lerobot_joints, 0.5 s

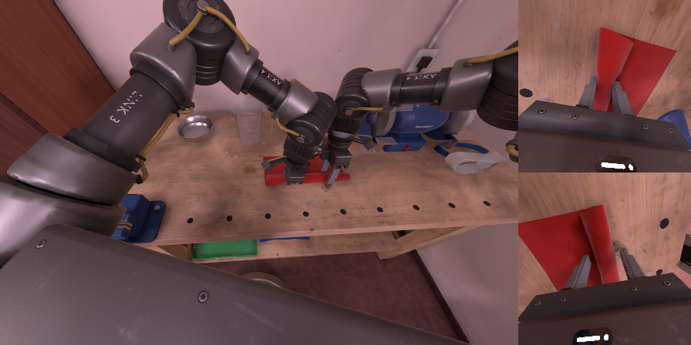R joints 107 8 -122 87 -67 27 59, 529 -126 912, -16 -6 -99, -94 -30 17, 54. L joints 109 -6 -118 101 -64 4 123, 485 5 904, 18 7 -98, 94 29 19, 28. Torso joints 705. Base. Camera 123 17 1393, 59 15 -80, 24 -97 0
{"right_j1.pos": 107.3, "right_j2.pos": 7.9, "right_j3.pos": -122.2, "right_j4.pos": 87.1, "right_j5.pos": -66.9, "right_j6.pos": 26.7, "right_j7.pos": 59.3, "right_grip.pos": 49, "left_j1.pos": 109.2, "left_j2.pos": -6.2, "left_j3.pos": -117.9, "left_j4.pos": 101.4, "left_j5.pos": -63.8, "left_j6.pos": 4.1, "left_j7.pos": 122.7, "left_grip.pos": 26, "t1.pos": 704.7, "forward.pos": 0.0, "left.pos": 0.0, "turn_left.pos": 0.0}

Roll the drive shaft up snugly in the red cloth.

{"right_j1.pos": 106.6, "right_j2.pos": 20.2, "right_j3.pos": -118.7, "right_j4.pos": 118.3, "right_j5.pos": -57.9, "right_j6.pos": -17.8, "right_j7.pos": 77.1, "right_grip.pos": 13, "left_j1.pos": 102.1, "left_j2.pos": -2.0, "left_j3.pos": -119.9, "left_j4.pos": 74.7, "left_j5.pos": -60.8, "left_j6.pos": 45.3, "left_j7.pos": 96.4, "left_grip.pos": 39, "t1.pos": 705.2, "forward.pos": -0.1, "left.pos": 0.0, "turn_left.pos": 0.0}
